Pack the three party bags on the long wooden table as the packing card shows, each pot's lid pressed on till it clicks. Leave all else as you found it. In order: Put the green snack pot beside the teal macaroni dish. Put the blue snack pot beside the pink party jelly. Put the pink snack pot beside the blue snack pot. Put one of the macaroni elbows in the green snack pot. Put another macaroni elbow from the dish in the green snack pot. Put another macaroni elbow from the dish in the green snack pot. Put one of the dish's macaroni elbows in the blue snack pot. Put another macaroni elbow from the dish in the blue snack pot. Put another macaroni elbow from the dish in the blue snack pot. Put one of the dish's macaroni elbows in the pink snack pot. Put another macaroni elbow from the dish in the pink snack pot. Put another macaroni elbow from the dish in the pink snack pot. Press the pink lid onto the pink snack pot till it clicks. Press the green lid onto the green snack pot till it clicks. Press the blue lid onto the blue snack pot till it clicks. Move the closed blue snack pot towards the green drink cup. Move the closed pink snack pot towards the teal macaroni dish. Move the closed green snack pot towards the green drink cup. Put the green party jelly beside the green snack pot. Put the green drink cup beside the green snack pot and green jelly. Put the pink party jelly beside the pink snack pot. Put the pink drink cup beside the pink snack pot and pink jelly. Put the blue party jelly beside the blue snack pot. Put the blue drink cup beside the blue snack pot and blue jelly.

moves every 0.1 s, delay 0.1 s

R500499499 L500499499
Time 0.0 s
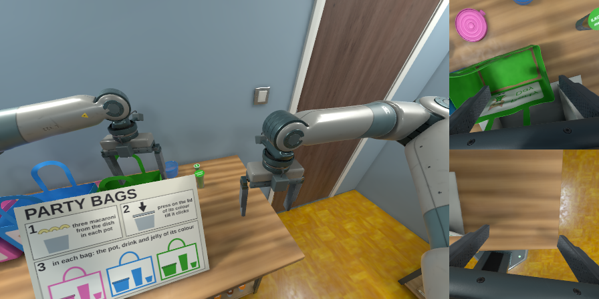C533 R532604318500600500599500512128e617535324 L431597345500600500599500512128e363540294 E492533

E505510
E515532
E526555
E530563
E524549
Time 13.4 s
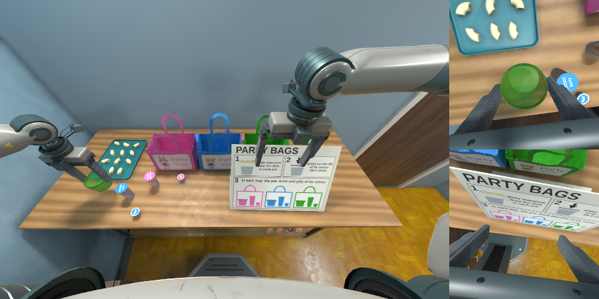C549 R545597315500600500600500498128e629529310 L371639326500600499600500499083e335554251 E500549

L495524500
hold
hold
hold
hold
hold
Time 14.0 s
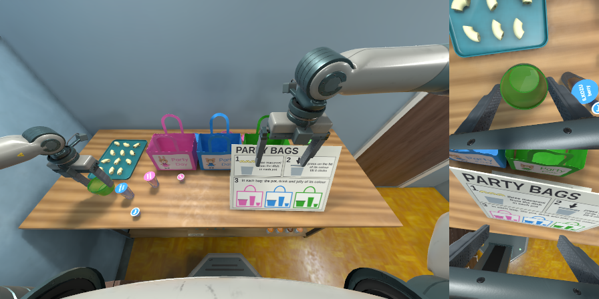C549 R545597315500600500600500498128e629529310 L369647327499600500600501499083e336556252 E500549

hold
L502499500
hold
hold
L502498499
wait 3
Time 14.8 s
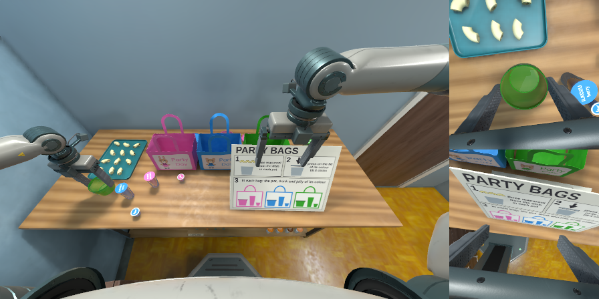C549 R545597315500600500600500498128e629529310 L369647327499600500600501499083e336556253 E500549

L501504499500499499500
L500509498
L500513498501499499500
L500513498e500499505
L501512499
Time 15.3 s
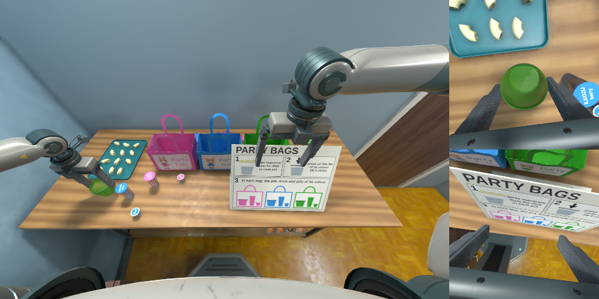C549 R545597315500600500600500498128e629529310 L369651326500600500600500500083e336556253 E500549

L501510500500500500513
L501508499
L501504499
hold
hold
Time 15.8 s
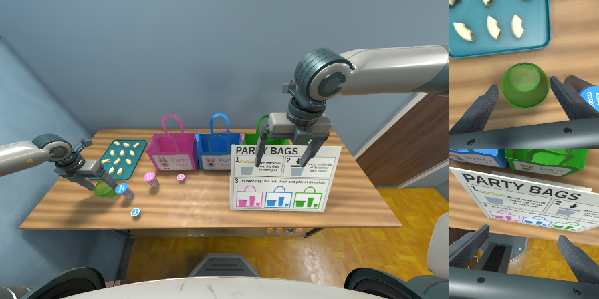C549 R545597315500600500600500498128e629529310 L369655327501600500600499500096e336556254 E500549

hold
R505497509 L501488499
R509495521501500500500 L501475499
R515491538502500500500 L501458499
R520490550502500500472 L501448499
R523491558503500500500 L501449499
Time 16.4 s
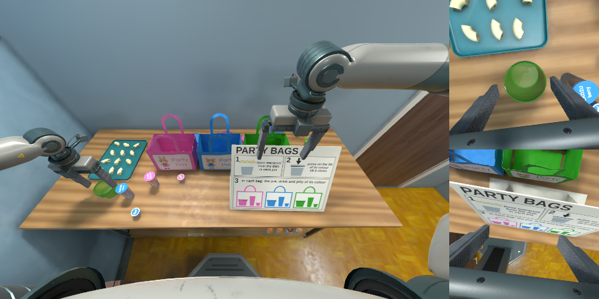C549 R549595326500600501600500498120e632530308 L369644327501600500600499500096e335555251 E500549

R524494562503500500500 L501458499
R524496563503500500500 L501474499
R524498564504500500500e498505503
R524500564e496505505
R524501564504500499500e493503507
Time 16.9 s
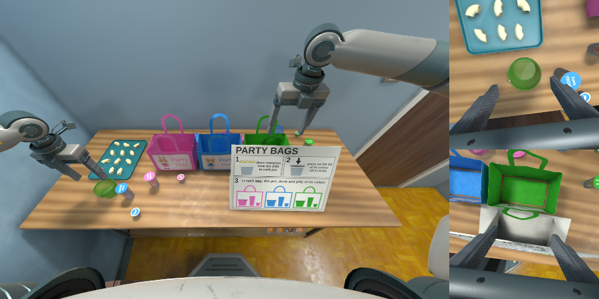C549 R557593350500600503600501499100e633533308 L369633327501600500600499500096e335554249 E500549

R524501564504500499500
R524500564504500499500
R524500564504499500500
R525501564504499500500
R524502564504500500500e479505517
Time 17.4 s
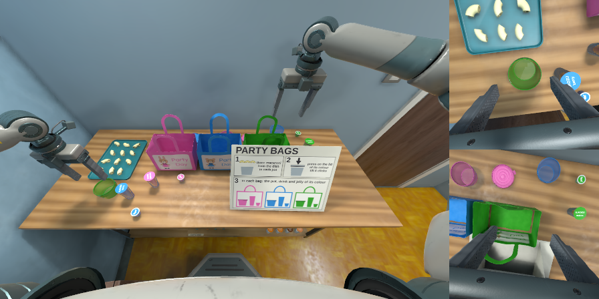C549 R567593377500600507600500499100e629534312 L369633327501600500600499500096e335554249 E500549

R524505563504500499500e475505519
R521518556504500499500e476509518
R518534548
R515548539503500500500
R513556533503500500500
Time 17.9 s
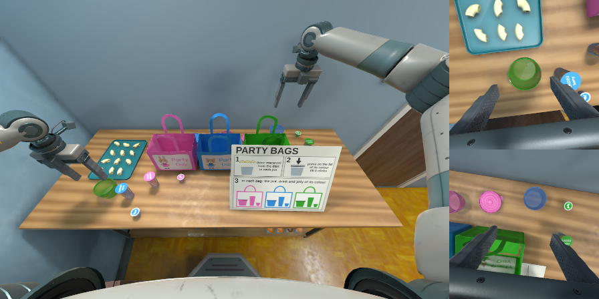C549 R576601400500600510600500499100e620538319 L369633326501600500600499500096e335553249 E500549

R511560529
R511561528503500499500
R510560527e476533514
R509558526503500500500e475531513
R508549522
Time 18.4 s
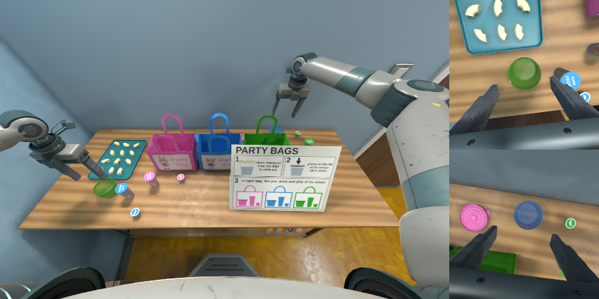C549 R581626413500599512600500499100e613552324 L369633326501600500600499500096e335554249 E500549

R507538517
R504523510
hold
hold
hold
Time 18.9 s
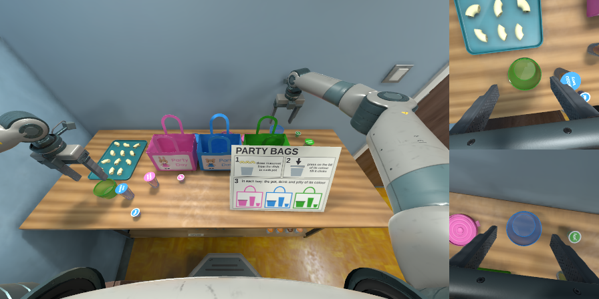C549 R583639419500599513600501499100e606560327 L369634326501600500600499500096e335554249 E500549

hold
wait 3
R501498498
hold
hold
R501499498
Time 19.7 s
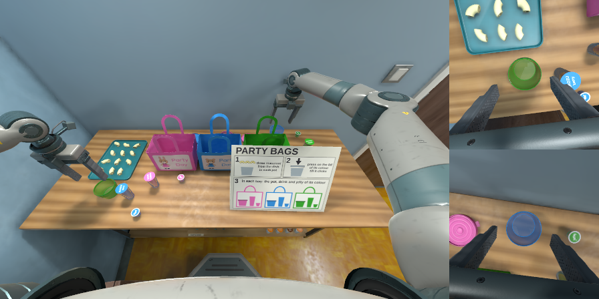C549 R583638419500599514600500499100e606560327 L369634326501600500600499500096e335554249 E500549

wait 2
R500507500
R500516502501500499500
R500528503
R501534502
R501533500
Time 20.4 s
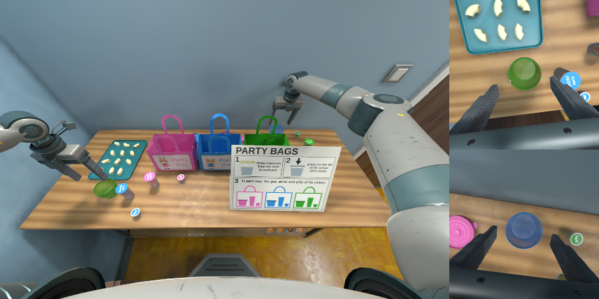C549 R583643420501599514600500499100e604563328 L369634326501600500600499500096e335554249 E500549

R501526499
R501520498
R501516498
R501511498
hold
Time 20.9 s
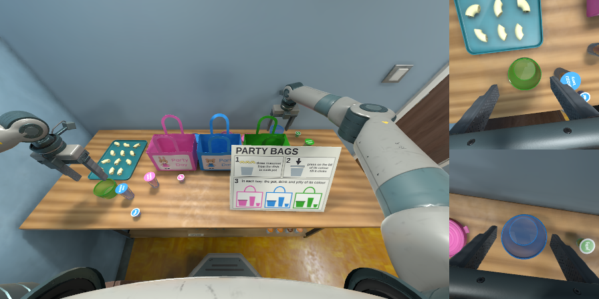C549 R583654420501599514600499499100e601570328 L369634326501600500600499500096e335554249 E500549

hold
R501499498500500500479
hold
hold
hold
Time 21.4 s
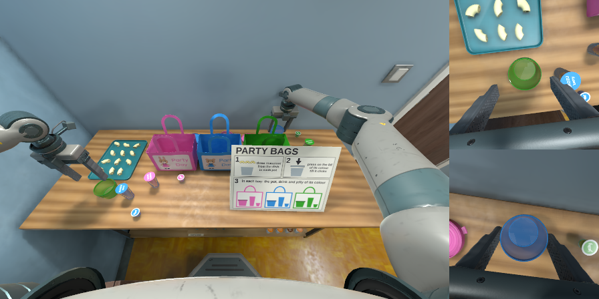C549 R583656420501599514600499499084e601571328 L369634326501600500600499500096e335554249 E500549

hold
R500499499500500501494
hold
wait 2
R501487498
R500473498
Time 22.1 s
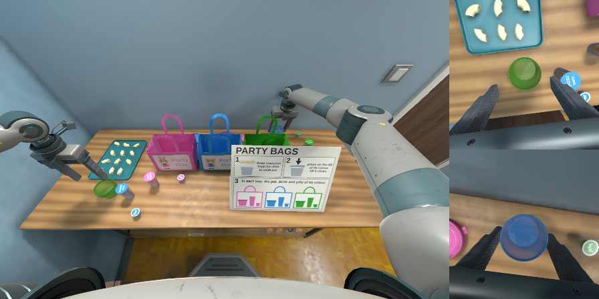C549 R583656420500599514600500499083e601571328 L369634326501600500600499500096e335554249 E500549

R497453496e508473502
R492441492500499500500e512465499
R487434487e513462499
R483432484499499500500e510463497 Le500500503
R480433482e507466497
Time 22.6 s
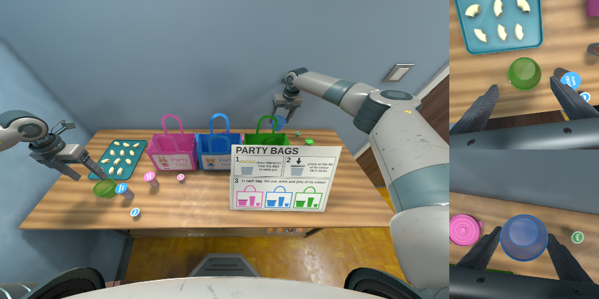C549 R580634418500599515600500500083e607559327 L369633326501600500600499500096e335553249 E500549

R479433482499499501500e504465498
R479434482e502465497
R478433482
R478432482499499500500
R477433481
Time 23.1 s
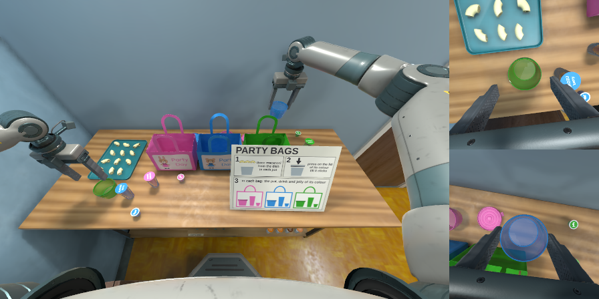C549 R571607411500599515600500501083e610544325 L369633326501600500600499500096e335553249 E500549

R472439478499499500500
R465449473500498500500e492473499
R457466467500498500500e492478499
R450482461500498500500
R446493457499498501500
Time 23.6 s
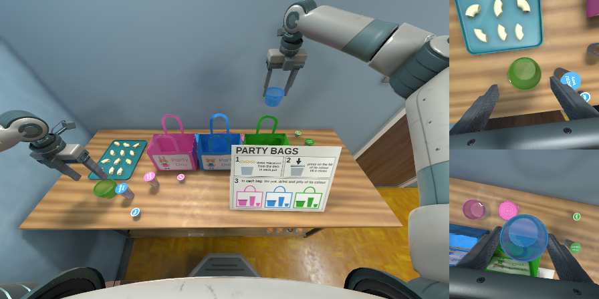C549 R556586401500599515600499503083e609531324 L369633326501600500600499500096e335553249 E500549

R444497456499498501500
R444499456499498501500
R443500456499498500500e478493508
R443500456499498500500e475491508
R443499456499497501500
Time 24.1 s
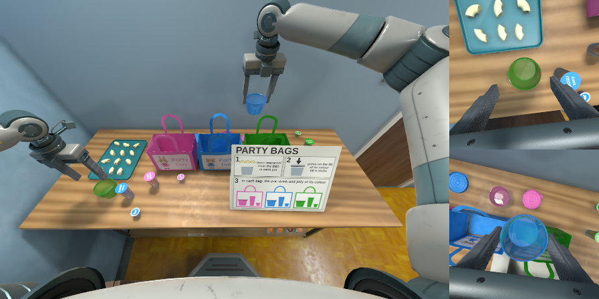C549 R532585383500599514600499506083e604528326 L369633326501600500600499500096e335554249 E500549

R443499456
R443499456500498501500
R443499456500498500500
R444499456500498500500
R444499456499497500500e454492508
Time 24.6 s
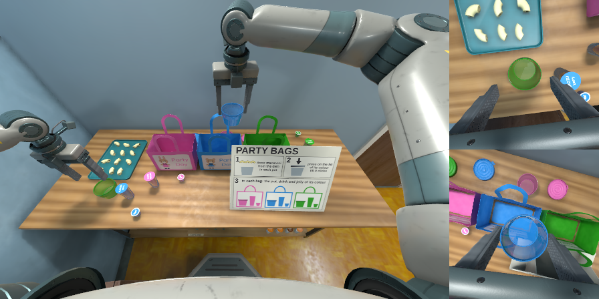C549 R507585366499599514600499509083e591525330 L369633326501600500600499500096e335554249 E500549

R444499455e453491506
R443500456500497501500e451492505
R444503456e449495504
R447513459500498501500e450502504
R452525462500498501500
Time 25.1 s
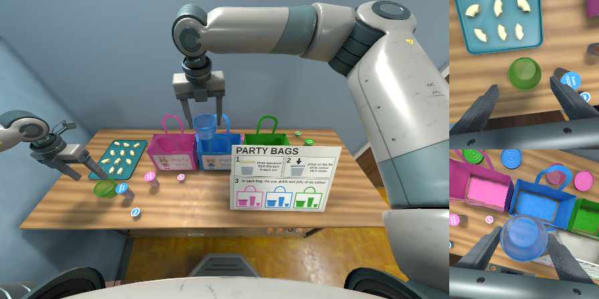C549 R483586348499599514599499512083e571521333 L369634326501600500600499500096e335554249 E500549

R459540467
R465551472
R469558475500499501500
R470559476500498501500
R471560476e462534501
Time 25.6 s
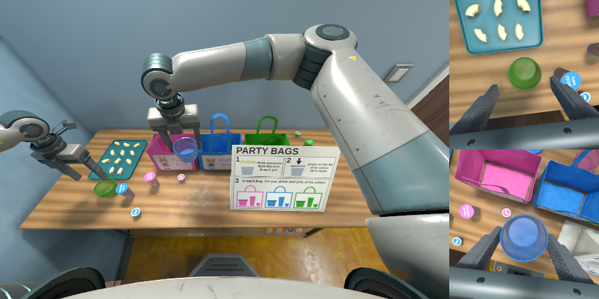C549 R466605336498599514599500514083e553529335 L370634327501600500600499500096e336554249 E500549

R471559476e462534499
R471560476500499500500
R471559476
R471559476500498501500
R472557478
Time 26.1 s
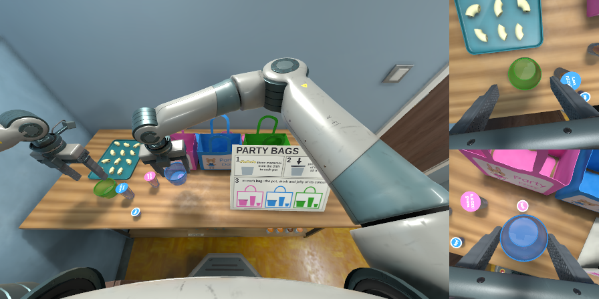C549 R452633326499599513599499516083e535547334 L370633327501600500600499500096e336553249 E500549

R477549480
R482538485
R489522490
hold
hold
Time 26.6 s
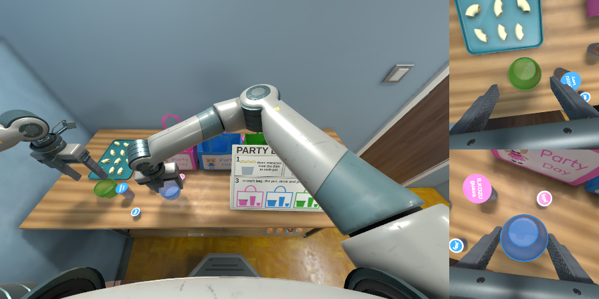C549 R445648321498599514599500517083e526558332 L370633327501600500600499500096e336553249 E500549

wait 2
R501499499
R501502499
R502507499e495503498
R502511500
R501513500
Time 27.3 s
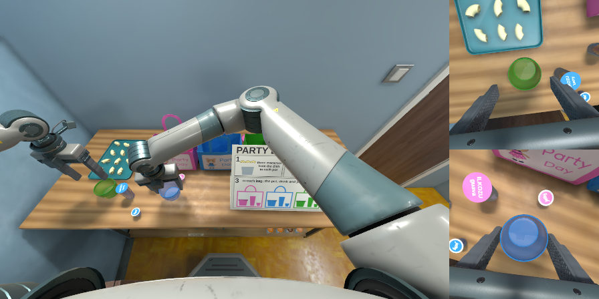C549 R445649321498599514599500517083e526559332 L370633327501600500600499500096e336553249 E500549

R501514499
R501513499
R501510499500500499513
R501506499
hold
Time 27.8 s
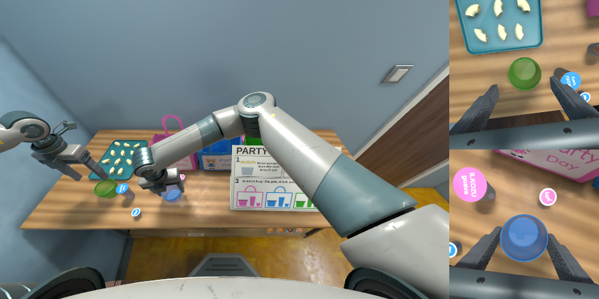C549 R445655321498599513599500517088e525563331 L370634327501600500600499500096e336554249 E500549

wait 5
R502499499
hold
hold
hold
hold
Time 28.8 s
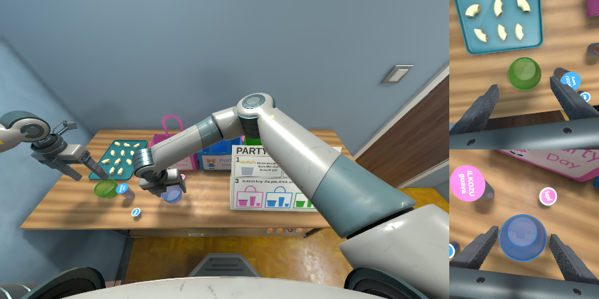C549 R445656321498599513599499517096e525563331 L370634327501600500600499500096e336554249 E500549

R501487499 L509492504500499500500
R502474499 L519483509500498500500
R507457500 L532472517501497501500
R515448501 L541465522500496501504
R529446504500502500500 L548460526500495500500
R543450505499503500500e540463511 L550458528500495500500
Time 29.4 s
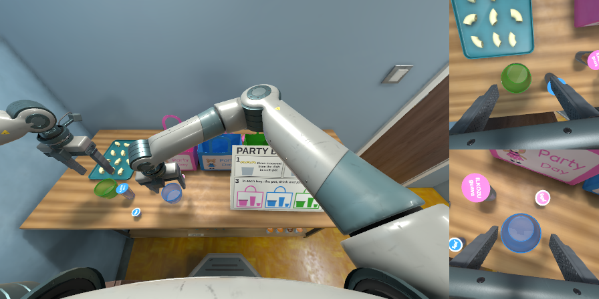C549 R447645321498599514599499517096e528556333 L378627331500600500600500503100e337552257 E500549

R552455506498504500500 L550457528500495500500e517483550
R555458506498504500500 L550457527500495500500e520478550
R556459506498504500500 L550456527500494500500
R557459506498504499500 L550458527500494500500
R557459507498504499500 L550459528500495500500
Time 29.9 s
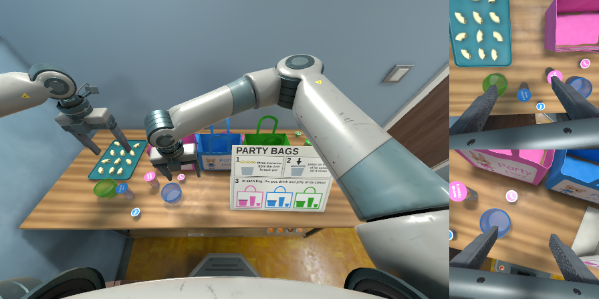C549 R466625323498599512599501512096e548541336 L399609343500600500599500511100e344544277 E500549

R557459507498504499500 L552462529500495500500
R558461507498504499500 L555472530500494500500
R559462507498504499500 L559483532500494500500e541482551
R562468507497505499500 L560492533501494500500
R564472508497505500500 L561497534501494500500
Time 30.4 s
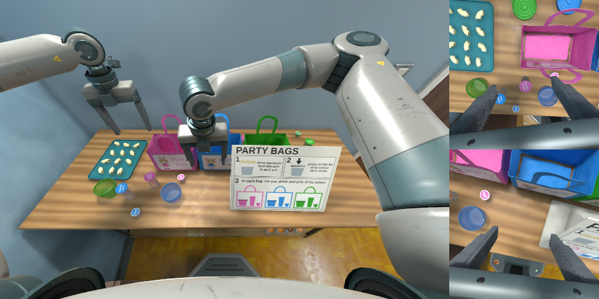C549 R490608327499599510600500506096e573531335 L420595355500600500598500519100e358535298 E500549

R566478508497505500500e567490481 L562499534501493500500
R566480508498505500500e567493478 L562500534501493500500
R567482508498505499500e565496475 L562500534501493500500
R567483508498505499500e564500472 L561500534501494500500
R568484508498505499500e563502468 L561500534501494500500
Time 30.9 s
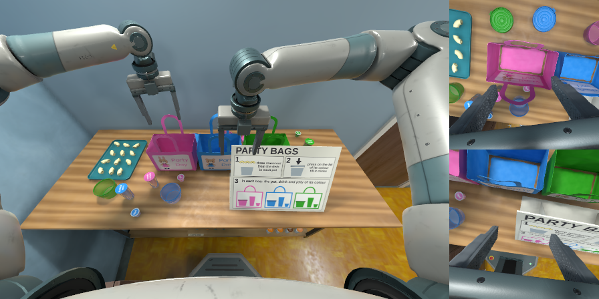C549 R516599330499600507600501499096e601527326 L446595370499600500596501529100e379531317 E500549

R567485508498505500500e561503465 L562500534501494500500
R568490508498505500500 L562500534501493500500
R568494508498505500500 L561500534501494499500
R568498508498505499500 L560500534501494499500
R568499508498505499500 L560500535501494500500
